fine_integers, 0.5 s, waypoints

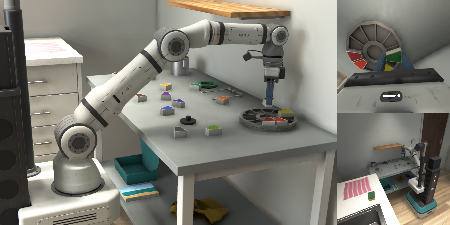R 732 -30 65, -1 0 -100, 56 83 0, 43. Base. Camera -192 -1280 498, 38 87 -31, 92 -40 1
73187,-2970,6529,-9189,-29947,16,4306,0,0,0

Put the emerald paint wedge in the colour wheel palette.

73240,-2942,5809,-9252,-29955,0,3700,-14,0,0
